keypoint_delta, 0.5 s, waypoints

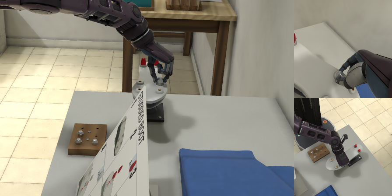R 59 532 1255, 0 100 -1, 100 0 0, 5, tips 12 27 104, 14 52 105, 6 37 60, -8 33 54, -18 33 48. Base. Camera 1499, 2 43 90, 100 -4 0

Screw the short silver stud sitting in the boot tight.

R500500501504500499495500499t489502500i510499500m500500499r500500500l500500500 B500500500
